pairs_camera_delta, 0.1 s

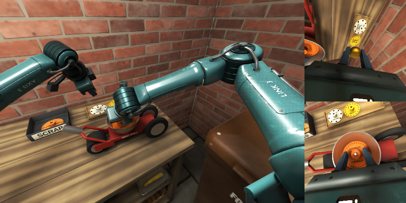R -122 66 511, -26 33 91, 90 -25 35, 45. L -262 -50 531, -6 37 93, -52 -80 29, 30. Base. Camera 479, 0 -82 -57

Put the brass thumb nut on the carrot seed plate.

R: position x=+17 y=-30 z=-21 rotation rx=+0.5 ry=+0.0 rz=+0.0 grip=+2 | L: position x=+32 y=+18 z=-9 rotation rx=-7.5 ry=-0.1 rz=-0.7 grip=-30 | base forward=+0 left=+0 turn_left=+0.0
